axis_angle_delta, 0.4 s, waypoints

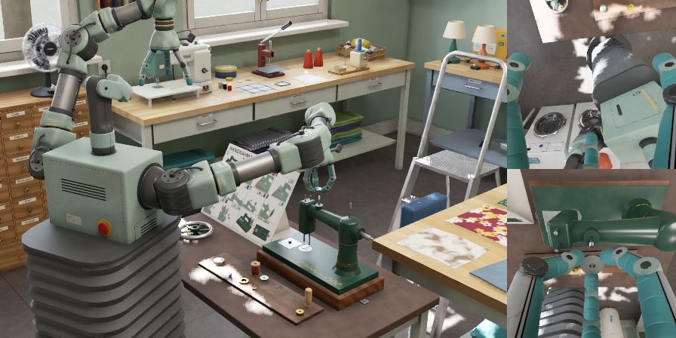R 571 -402 310, 0 0 -100, -81 -58 0, 22, tips 0 -18 147, 17 10 147, -17 10 147. L 374 27 664, 0 0 -100, 0 -100 0, 142, tips 0 82 147, 71 -41 147, -71 -41 147. Base. Camera -1290 -1135 1150, 83 43 -36, 46 -89 0

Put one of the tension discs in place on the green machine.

right position: 0.9 -0.4 -0.4; rotation: -0.50 -0.49 0.72 0.5; gripper: 0.8; thumb: 0.0 0.5 -0.2; index: -0.7 -0.4 -0.3; middle: 0.6 -0.3 -0.3
left position: 0.0 -0.1 0.0; rotation: -0.82 0.56 0.14 0.1
base: 0.0 -0.1 0.1
